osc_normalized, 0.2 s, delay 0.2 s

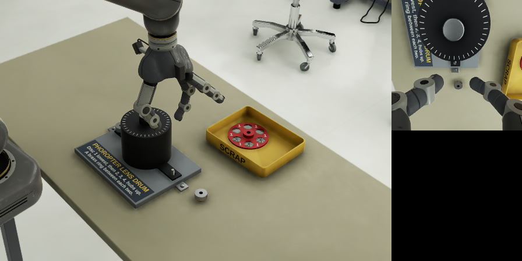R 401 -231 167, -2 -10 -100, 99 -16 0, 39, tips 0 -32 176, 30 124 157, 0 30 178, -30 125 157. Camera -417 -1040 1043, 59 52 -62, 68 -73 3

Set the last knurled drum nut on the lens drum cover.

[-0.020, -0.225, -0.173, 0.056, -0.006, 0.026, 0.49, 0.000, 0.000, 0.000, 0.000, 0.000, 0.000, 0.000, 0.000, 0.000, 0.000, 0.000, 0.000]
